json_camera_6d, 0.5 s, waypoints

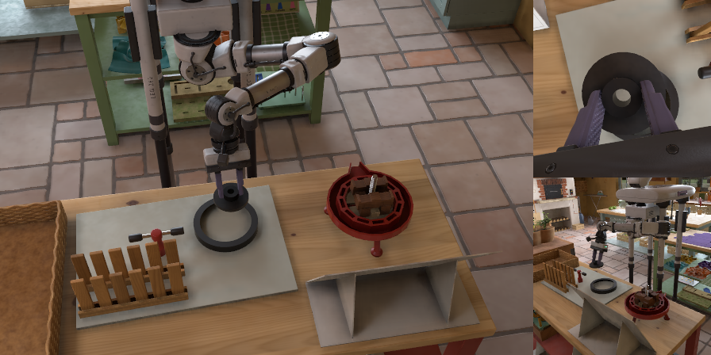R -93 35 1600, 7 88 47, -98 16 -16, 40. Base. Camera 1439, 0 -67 -74
{"arm": {"position": [-0.093, 0.035, 1.600], "rotation": [0.211, 0.448, -0.868, -0.975, 0.157, -0.156], "gripper": 0.040}, "base": [0.000, 0.000, 0.000]}

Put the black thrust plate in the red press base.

{"arm": {"position": [0.106, -0.010, 1.614], "rotation": [0.183, 0.455, -0.872, -0.981, 0.140, -0.133], "gripper": 0.000}, "base": [0.000, 0.000, 0.000]}
